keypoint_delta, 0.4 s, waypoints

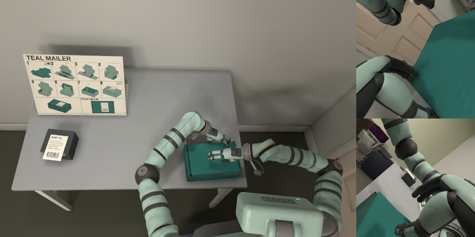R 231 1029 376, -46 89 7, -89 -46 2, 53, tips 13 7 104, 18 72 105, 4 73 105. L 259 1115 484, 26 97 -1, -94 26 23, 66, tips 13 0 104, 19 -79 105, 3 -78 105. Base. Camera 1974, 6 88 48, 100 -7 0

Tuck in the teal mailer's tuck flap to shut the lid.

R501558501504501501496497501t500500500i500500500m500500500 L502504501500498499492502501t500500500i498506501m500499500 B500500500
